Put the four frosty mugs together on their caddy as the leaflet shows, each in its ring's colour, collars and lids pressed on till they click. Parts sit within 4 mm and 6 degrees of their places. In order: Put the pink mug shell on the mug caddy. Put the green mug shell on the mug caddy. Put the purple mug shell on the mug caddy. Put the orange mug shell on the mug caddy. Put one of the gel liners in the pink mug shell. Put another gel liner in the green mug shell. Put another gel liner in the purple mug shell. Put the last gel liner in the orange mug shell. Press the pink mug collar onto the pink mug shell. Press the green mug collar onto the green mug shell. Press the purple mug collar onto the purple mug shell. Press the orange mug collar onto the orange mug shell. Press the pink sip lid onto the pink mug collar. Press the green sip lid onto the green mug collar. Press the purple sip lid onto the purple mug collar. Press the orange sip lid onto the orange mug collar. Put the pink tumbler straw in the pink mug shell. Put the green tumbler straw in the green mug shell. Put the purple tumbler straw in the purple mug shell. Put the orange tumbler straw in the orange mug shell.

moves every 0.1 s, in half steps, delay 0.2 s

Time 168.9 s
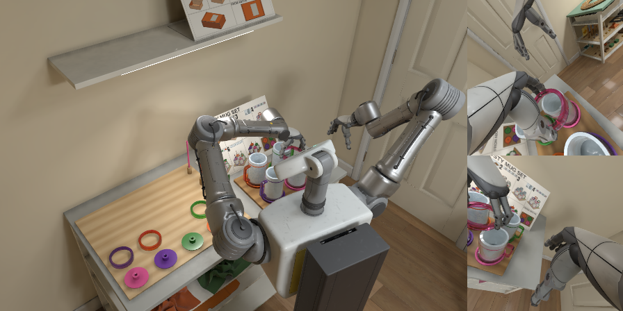C540 R616761591500600500458500591104t509490633i525612635m507613635r489613631e657656505 L566773583501600499414500450084t511498634i526397635m507397635r489454560e478700517

L514500508t501465497
L506498502t501465497
Lt501465497
Lt501465497
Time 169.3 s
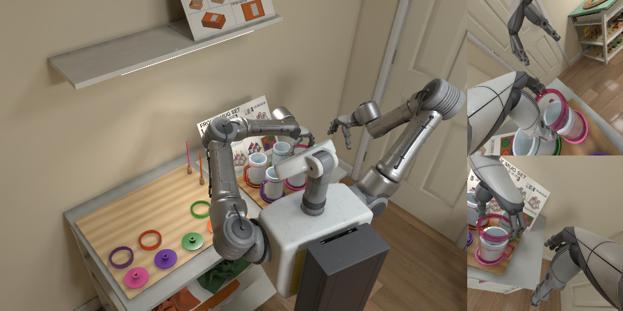C540 R616760591500600500458500591104t509490633i525612635m507613635r489613631e657656505 L575774587501600499414500450084t511498634i526397635m507397635r489454560e487703519

Lt501465497
Lt501465497
Lt501465497
Lt500465497
L496498495t500465497
Lt500465497
Lt500465497
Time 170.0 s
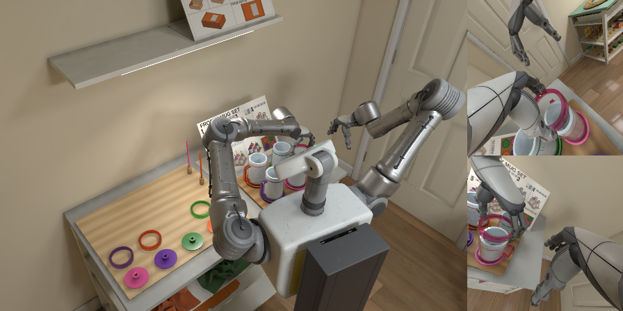C540 R616760591500600500458500591104t509490633i525612635m507613635r489613631e657656505 L575774587501600500414501450084t511498634i526397635m507397635r489454560e487703519

Lt500465497
Lt500465497
Lt500466497
Lt500466497
Lt500465497
Lt500465497
Lt500465497
Lt500465497
Lt500465497
L498500496t500465497
L498518496502500501500t500465497
L497538498503500502500t500465497
